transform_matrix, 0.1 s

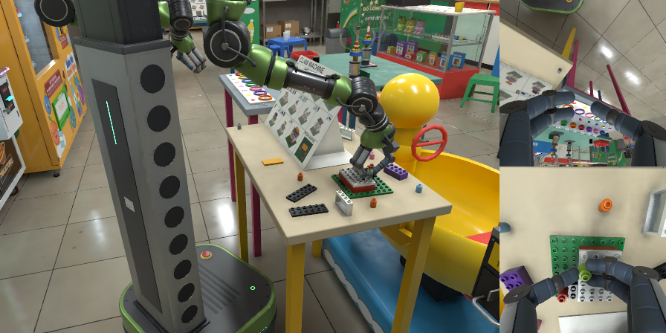R 309 -452 43, -6 3 -100, -89 45 6, 6, tips 0 -12 129, 12 12 131, -12 11 131. L 271 240 243, 42 3 -91, -1 100 4, 20, tips 0 19 130, 12 -18 131, -12 -18 131. Base. Camera -543 -845 542, 62 63 -46, 70 -71 -3
right matrix: -0.454 -0.889 -0.058 0.309 -0.891 0.453 0.026 -0.452 0.003 0.064 -0.998 0.043; gripper: 0.006; thumb: 0.000 -0.012 0.129; index: 0.012 0.012 0.131; middle: -0.012 0.011 0.131
left matrix: -0.906 -0.006 0.423 0.271 0.009 0.999 0.035 0.240 -0.422 0.035 -0.906 0.243; gripper: 0.020; thumb: 0.000 0.019 0.130; index: 0.012 -0.018 0.131; middle: -0.012 -0.018 0.131
base: 0.000 0.000 0.000

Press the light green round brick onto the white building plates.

right matrix: -0.454 -0.889 -0.058 0.309 -0.891 0.453 0.026 -0.452 0.003 0.064 -0.998 0.039; gripper: 0.000; thumb: 0.000 -0.010 0.128; index: 0.012 0.009 0.129; middle: -0.012 0.008 0.130
left matrix: -0.906 -0.006 0.423 0.272 0.009 0.999 0.035 0.240 -0.423 0.035 -0.905 0.243; index: 0.012 -0.019 0.131; middle: -0.012 -0.018 0.130
